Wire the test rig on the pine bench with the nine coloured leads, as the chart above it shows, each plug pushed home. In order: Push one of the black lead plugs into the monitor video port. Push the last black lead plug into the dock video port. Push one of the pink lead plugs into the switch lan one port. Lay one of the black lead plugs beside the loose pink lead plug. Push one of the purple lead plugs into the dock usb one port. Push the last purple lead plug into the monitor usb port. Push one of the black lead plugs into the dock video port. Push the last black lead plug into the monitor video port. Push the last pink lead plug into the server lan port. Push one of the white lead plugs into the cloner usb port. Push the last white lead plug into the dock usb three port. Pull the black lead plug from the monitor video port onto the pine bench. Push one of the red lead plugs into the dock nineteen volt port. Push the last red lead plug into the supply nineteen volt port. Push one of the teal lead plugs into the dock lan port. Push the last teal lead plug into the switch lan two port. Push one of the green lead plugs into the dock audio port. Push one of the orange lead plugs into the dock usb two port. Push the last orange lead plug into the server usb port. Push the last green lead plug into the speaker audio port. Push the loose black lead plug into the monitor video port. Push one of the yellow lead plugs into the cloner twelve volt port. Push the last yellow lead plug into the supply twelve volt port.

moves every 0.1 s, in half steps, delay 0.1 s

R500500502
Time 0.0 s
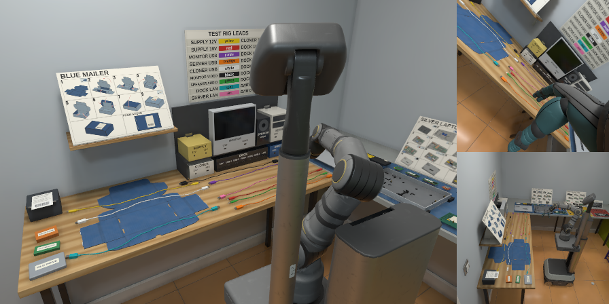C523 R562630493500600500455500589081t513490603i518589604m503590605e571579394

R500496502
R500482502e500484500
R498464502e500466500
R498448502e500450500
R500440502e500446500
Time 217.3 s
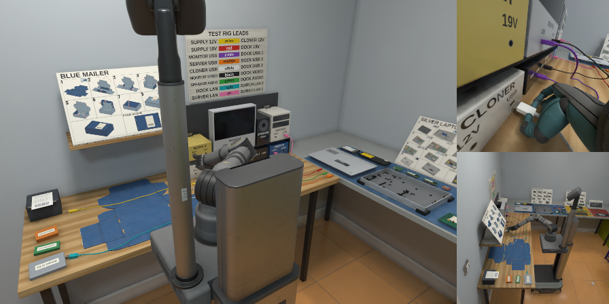C523 R476685600468582548583500556006t516526590i516550592m506539553e512612506

R492500512
hold
Rt502512495i502489493m500499500
Rt502514494i502487492
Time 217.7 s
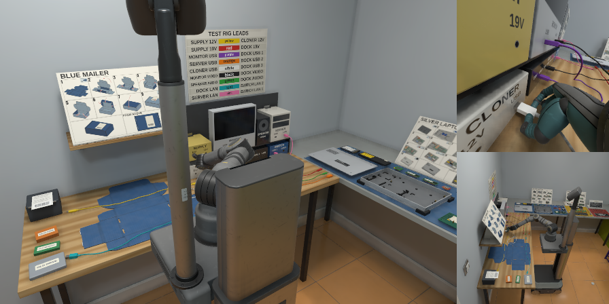C523 R475685601468582548583500556006t515526590i516550592m506538553e511613506

Rt502516492i502485490
Rt502518491i501483488
Rt503520489i503481487
Rt504521488i504481486
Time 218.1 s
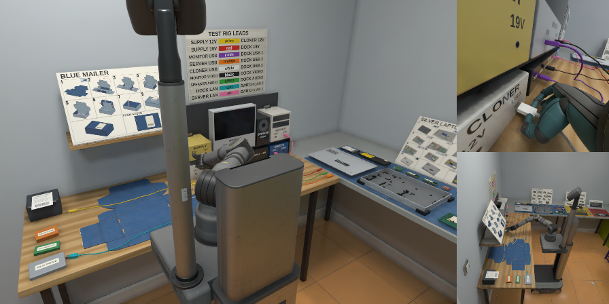C523 R475685601468582548583500556005t515526590i516550592m506538553e511613506

hold
R496500503500502500500
R497500505500504500500
R493500507500508500500
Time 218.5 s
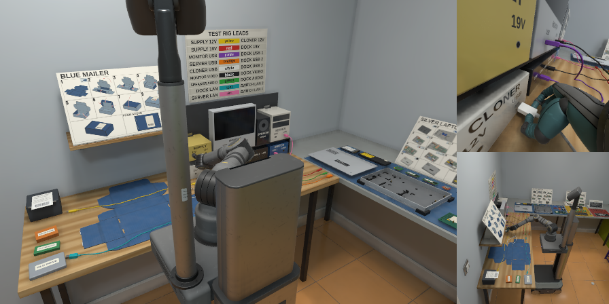C523 R475685601468582548583500556005t515526590i515550592m506538553e511613507

R492500510500512500500
R490500510500512500500
R488500512500512500500
R488500512500510500500
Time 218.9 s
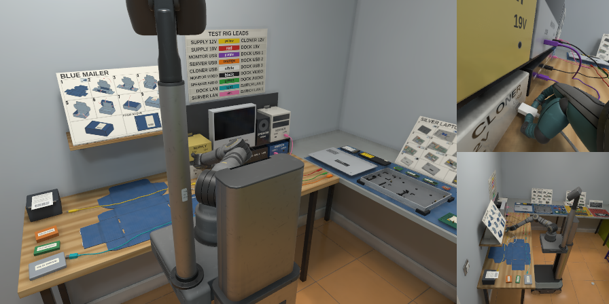C523 R474685602471582550586500550005t515526590i515550591m506538553e508614508

R488500514500508500500
R490498514500506500500
R490498514500504500500
hold
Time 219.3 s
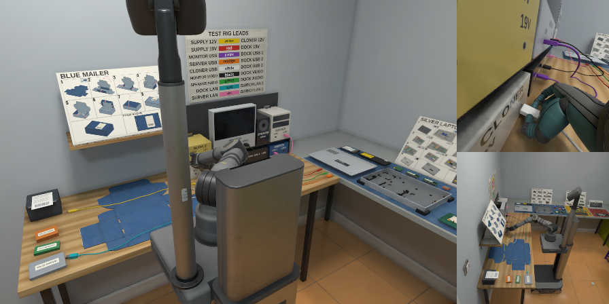C523 R474685603474582551589500546005t514526591i515550591m506538553e505615508

hold
hold
hold
R495500505
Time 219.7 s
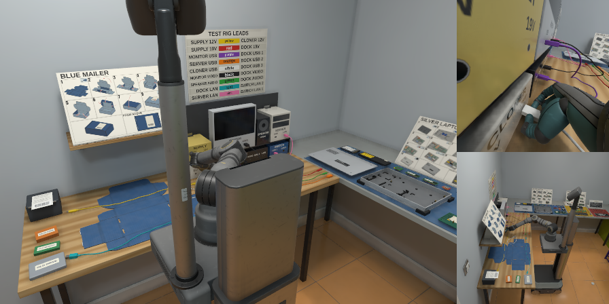C523 R473685604474582552589500545005t514526591i515550591m506538553e504615508

R495500507500498500500
R495498509500496500500
R495498509500494500500
hold
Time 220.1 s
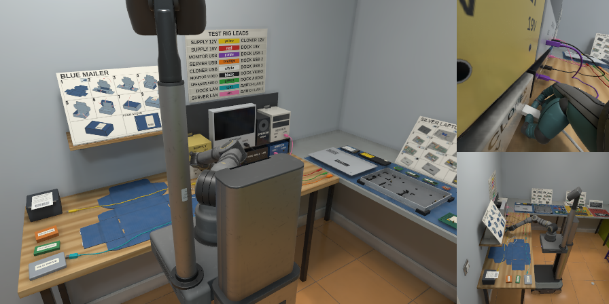C523 R473685604473582551588500547005t514526591i515550591m506538553e504615508

hold
hold
R493500507
R492500510
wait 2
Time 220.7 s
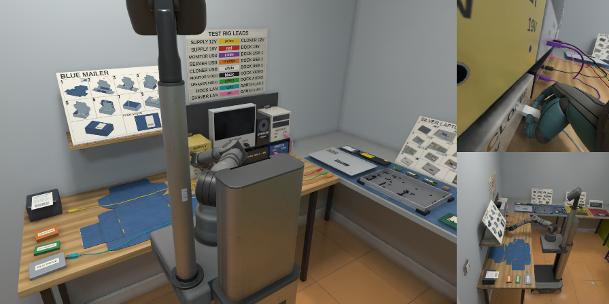C523 R473685605473582551588500548005t514526591i515551592m506538553e504615508

hold
R495500505
R496500501t505516491i503485491
R498500498t502506498i501494498
R499500496t500499500i500501500
Rt499498500
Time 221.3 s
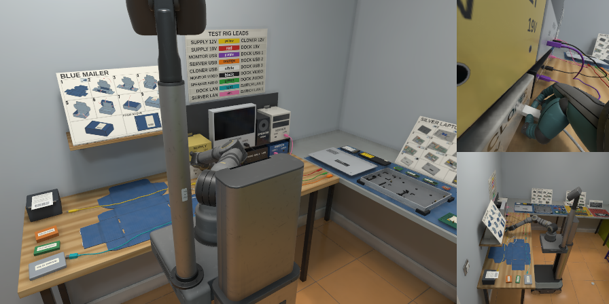C523 R473685604473582551588500548005t514526591i515551592m506538553e505615508

Rt499497500i499502500
Rt500497500i500502500
Rt500495500i499506499m500500502
Rt500497500i499506499m500499505
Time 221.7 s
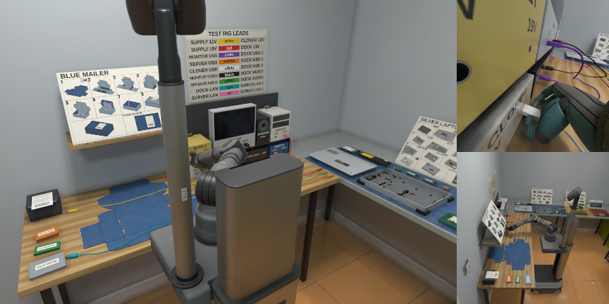C523 R473685604473582551588500548010t513523590i515554592m506538553e505615508

Ri499504500m500498506
Rt501500500m500499506
R500496500m500500505
R502484498i500499500m499501504
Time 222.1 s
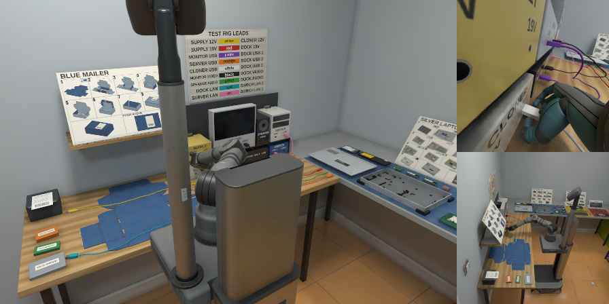C523 R473685604473582551588500548014t514521590i514559592m506536559e505615508

R505468493t500499500i500500499m499500503e517480495
R509446484498498498500i500500499m500501502e532464488
R512428478495496495500i500501500m500500501
R516416467490492488500
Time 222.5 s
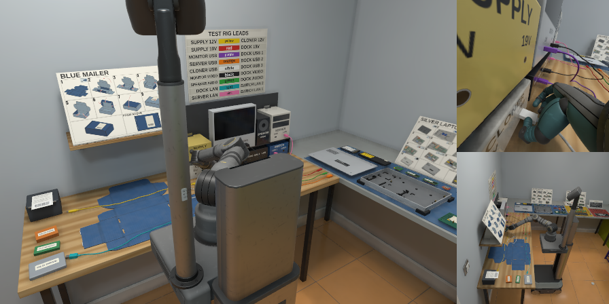C523 R474679602473582550588500548014t514520590i514558591m505537563e509609507

R519410458482488481500i500500501
R523406449477484476500
R523404445473480472500e527424467
R524404443472480468500e522428464
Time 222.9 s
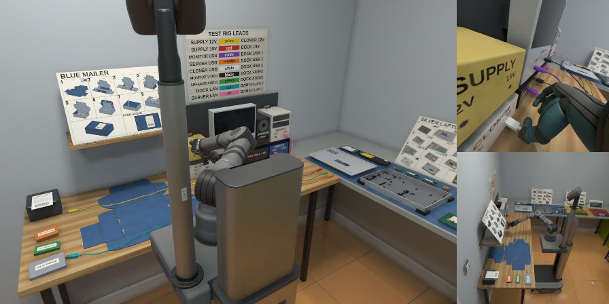C523 R478663594479589540583495555015t514520590i514559592m505536563e515595502

R520406442470480469500e514434465
R508416442470480467500
R491430439470478469500
R468450435470478467500
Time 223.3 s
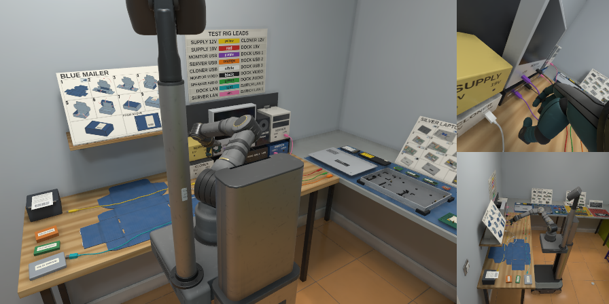C523 R481648583494597522574490566015t514520590i514559592m505536563e516584496

R447470432470480467500
R432494437470480467500e451490513
R429516444470480469500e447506524
R441544456470480469500e449524531
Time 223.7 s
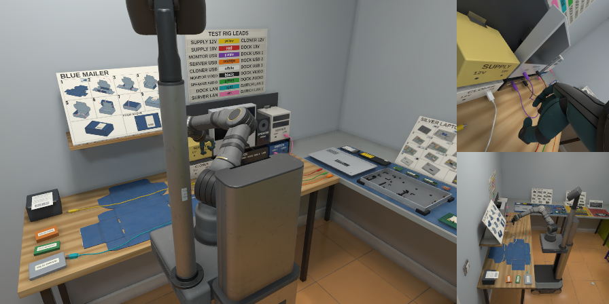C523 R473643571512599505563489577015t514520590i514559592m505536563e508581497

R454566470470480469500
R471592483472480468500
R481606493472480468500
R489616498472480468500e448572538
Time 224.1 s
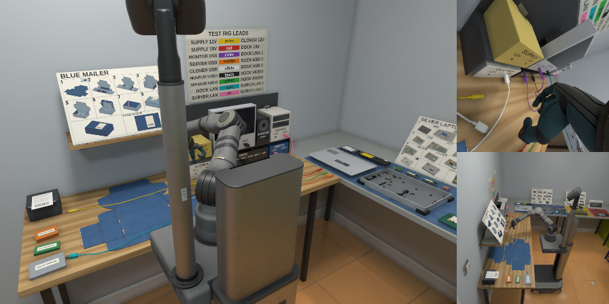C523 R466656566531595491551492586015t514520590i514559592m505536563e499588503

R490614500474480470500e451578533
R492604499477482476500
R494588499482486481500
R498566498490490488500
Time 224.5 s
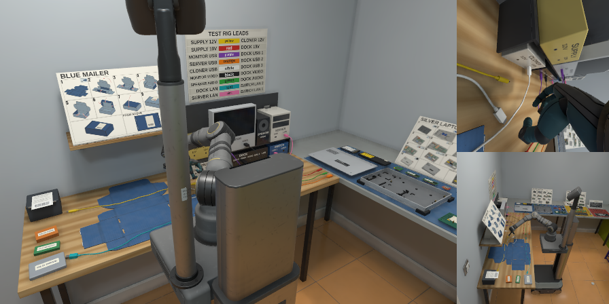C523 R464675565548585481540498592015t514520590i514559592m505536563e490601508

R498548498495494493500
R500526500
R500512500
R500502502500500500500
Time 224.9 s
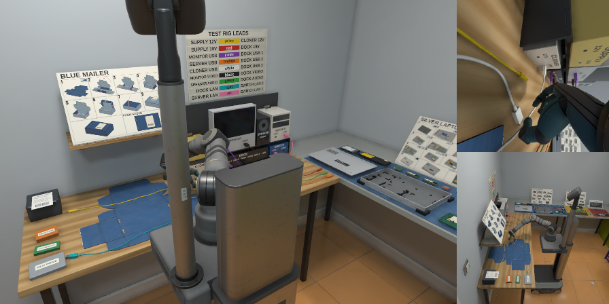C523 R464683565553582479537500593015t514520590i514559592m505536563e487605509

R500500500
hold
hold
R506508499500498500500
R509520496500496500500
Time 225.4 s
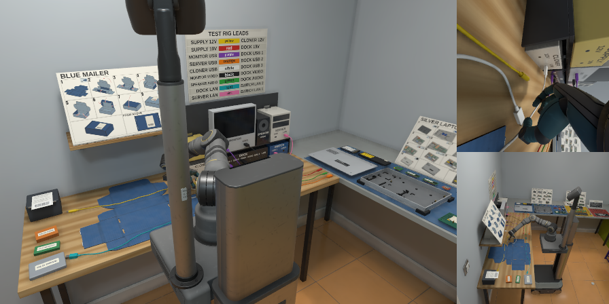C523 R464683565553582479537500593015t514520590i514559592m505536563e487605509

R511528496
R508528497500496500500
R506526497
R504524497
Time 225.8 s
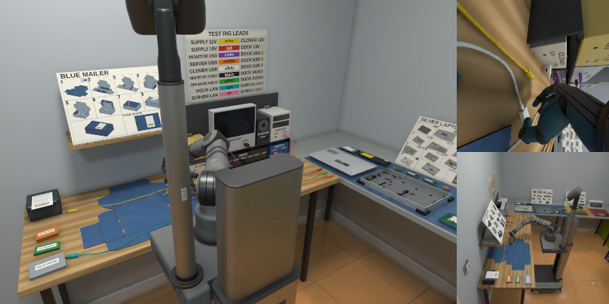C523 R466688564554582480535500594015t514520590i514559592m505536563e488607509

R502518500
R502512500
hold
R500506500
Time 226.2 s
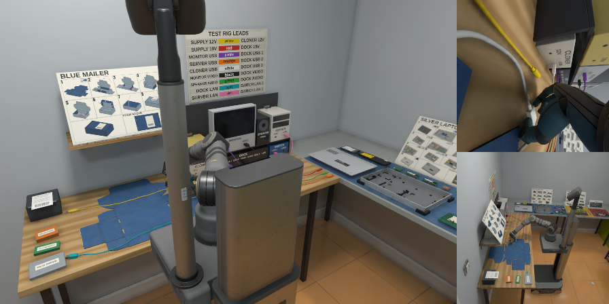C523 R466690564554582481534500594014t514520590i514558591m505536563e488608509

Re502510502
hold
hold
hold
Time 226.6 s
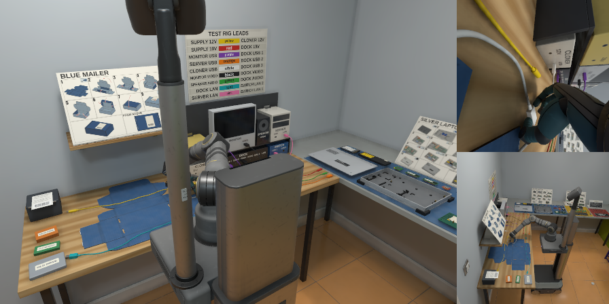C523 R466690564554582481535499594014t514520590i514558591m505536563e488608510

Rt501503500i500498500
Rt501505500i501495500
hold
hold
Ri501495500
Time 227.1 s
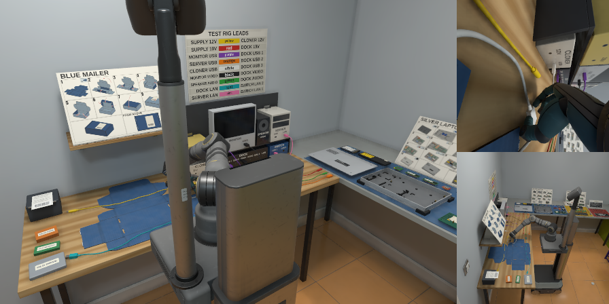C523 R466690564554582481534499594009t514524590i514556591m505536563e488608510

hold
Rt500502501i500496501
Ri500496501
Rt501503501
Rt501499500i500499500
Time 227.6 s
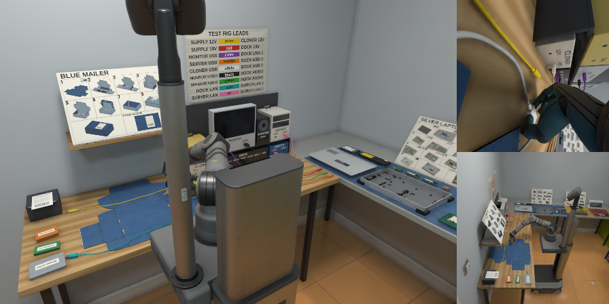C523 R466690564554582481534499594006t514526591i515552592m505536563e488608510

Rt501507496i501492496m500500498
Rt502515492i503485491m500500497
R500504498t503520489i504481488
R490494502t503519489m500500497
R478482504t503520489i503481488
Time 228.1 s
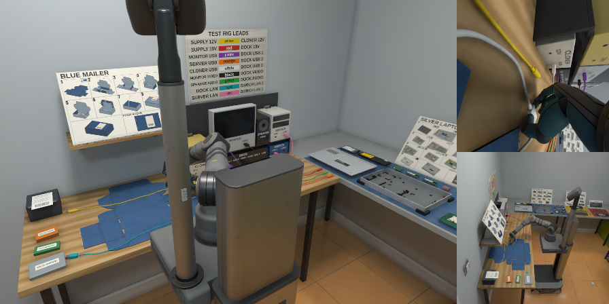C523 R466690564554582481534499594004t514527590i516552591m505536560e488608510

R466466502t503520488m500500497
R462452491t503516491i503484490
R468448459t502512493i502487493m500500497
R477446429t501508495i501490495e517452493
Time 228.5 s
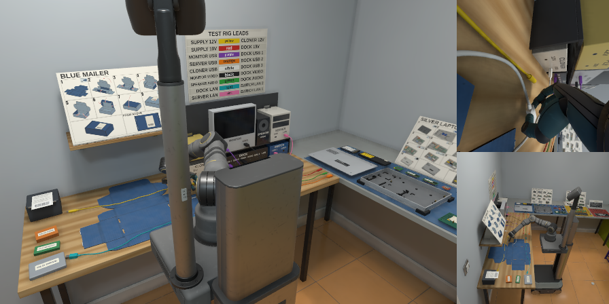C523 R461685564554582481534500594004t515527590i515551591m505536557e485605509

R490448408m500500498e527448491
R492452408t501511495i501489494m500500498e525452490
R495462428t501514493i502487493
R497474450498502498500t502516492i503486491m500501498
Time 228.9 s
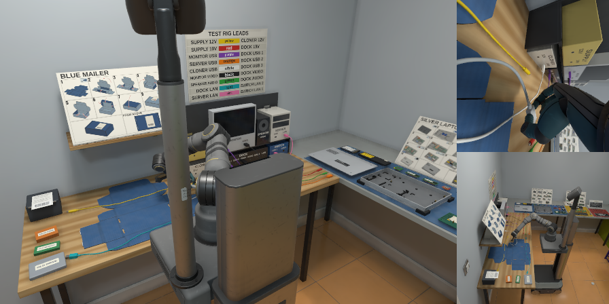C523 R458676549554582481534499594004t515526590i516551591m505536554e490596507

R500486476t502517490i501484489
Rt502514493i496488492
Rt502509496i499491495m500501499
R500500500
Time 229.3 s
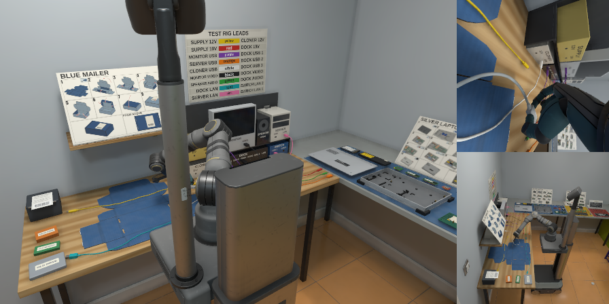C523 R458673544554582480534500594005t514527590i516551592m505537553e490594506

hold
hold
hold
B500498500
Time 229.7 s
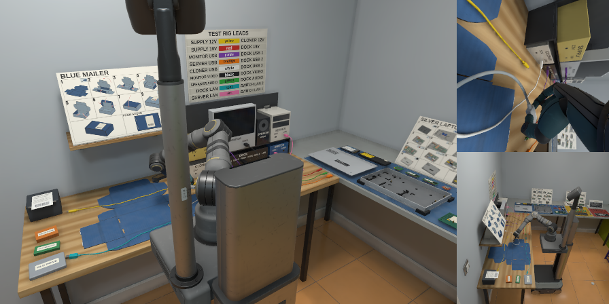C523 R458673544554582480535500594005t514527591i515551592m505538552e490594506

B500493500
B500486499
B500477499
B500469499
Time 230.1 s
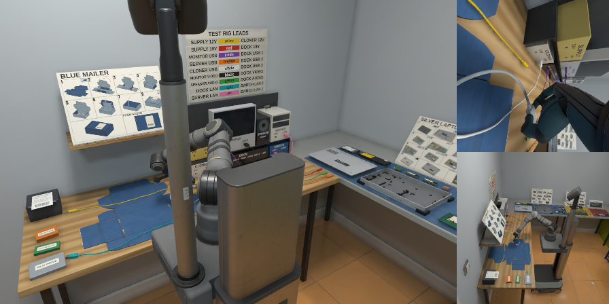C523 R461673546554582480535500594005t514527591i515551592m505538552e494594509

B499461499
B499454498
B499447498
B500441498
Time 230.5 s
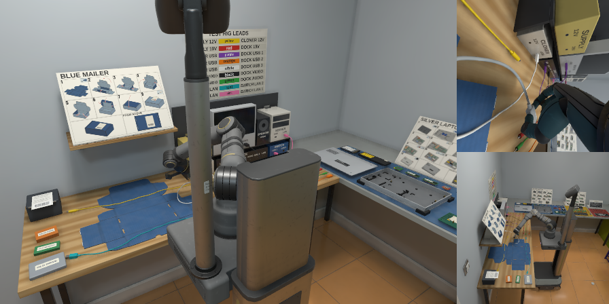C523 R475673554554582480535500594005t514527591i515551592m505538552e510594518

B499436498
B499432498
B499428498
B499425498
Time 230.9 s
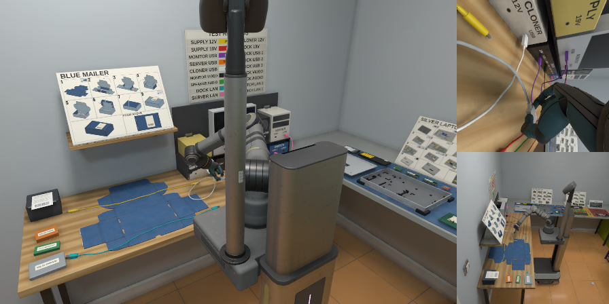C523 R498673568554582479536500593005t514527591i515551592m505538552e533594532

B499423497
B499422497
B499421497
B499422498
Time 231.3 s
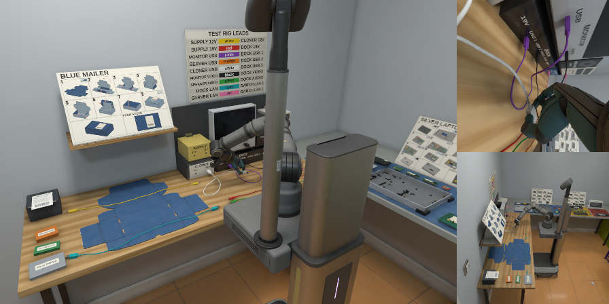C523 R525673584554582479536500593005t514527591i515551592m505538552e560594548

B499424498
B499427498
Rt501511495i502490495m500500501 B499430497
B500434498
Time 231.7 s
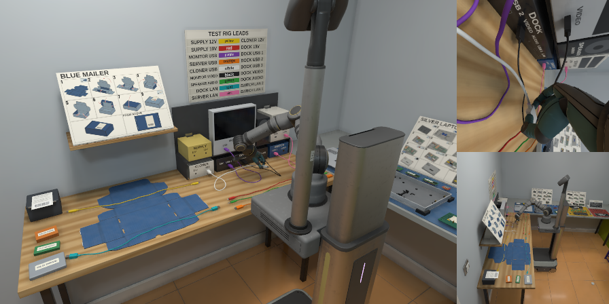C523 R552674599553582479537500593005t514527591i515551592m505538552e586594563

B500439498
B499445498
B499451498
B499458499
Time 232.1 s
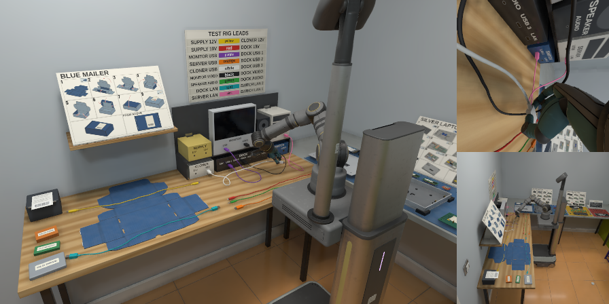C523 R574674612553582478537500593005t514527591i515551592m505538553e607594574

B500465499
B500473499
Rt502512494i502488494 B500481499
Rt502514493i502486492 B500490500
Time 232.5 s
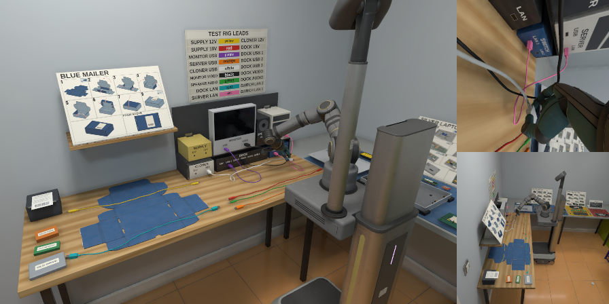C523 R585673618553582478537500593005t514527590i515551592m505538553e617594580

Rt502516492i503485491
hold
Rt501511495i499489494m500500499
Rt502511495i501489494
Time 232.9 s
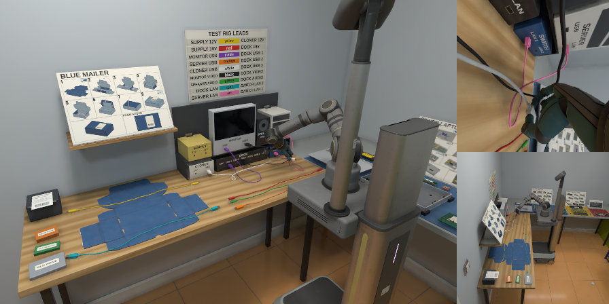C523 R586673619553582478537500593005t513527591i516551592m505538553e617594580

hold
hold
hold
hold
